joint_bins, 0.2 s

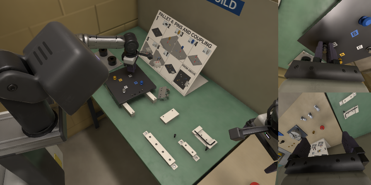R joints 107 12 -93 62 -75 99 -130, 624 -55 345, 0 0 -100, 0 100 0, 94. L joints 48 81 -57 85 85 -80 150, 436 615 75, 0 0 -100, -54 -84 0, 15. Torso joints 373. Base. Camera 258 -191 847, 17 62 -77, 96 -27 0

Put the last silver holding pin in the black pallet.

128 128 128 128 128 128 128 255 126 127 127 127 128 130 127 0 128 128 128 128
